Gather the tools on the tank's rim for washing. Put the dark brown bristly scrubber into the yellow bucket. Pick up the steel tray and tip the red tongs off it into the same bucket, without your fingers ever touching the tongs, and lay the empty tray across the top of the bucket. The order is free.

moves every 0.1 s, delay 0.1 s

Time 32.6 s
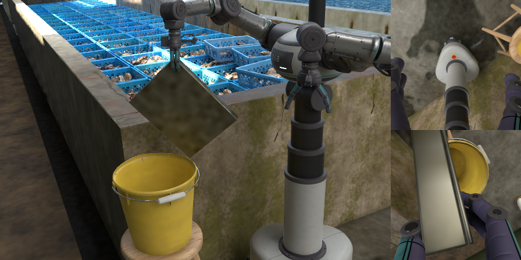C522 R481580566498599486487486402000t500496595i508505597m492505597e522543610 L563591493500600500407500536083t500550596i508451597m492451597e617563494

R501500498498497500500
R502501494494495501500
R501499489490493501500
R499497486487491500500
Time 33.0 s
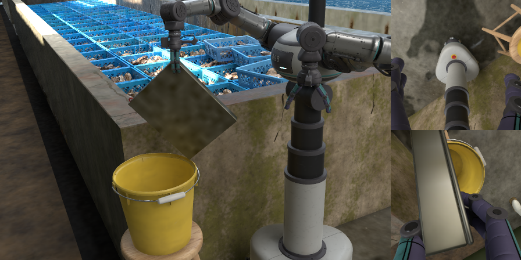C522 R481581565498598482492482402000t500496595i508505597m492504597e522543611 L563591493500600500407500536083t500550596i508451597m492451597e617563494

R492495486485492500500
R486494489484495500500
R486498496485497499500
R488502503485498499500
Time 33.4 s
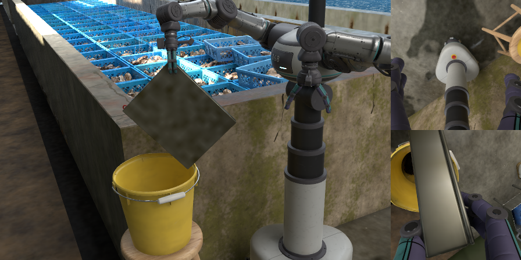C522 R478579559501592461502461408000t500495595i508504597m492504597e519547612 L563591493500600500407500536083t500550596i508451597m492451597e617563494

R490504507485498499500
R492505510486498499500
R493506511486499499500
R493507512486499499500
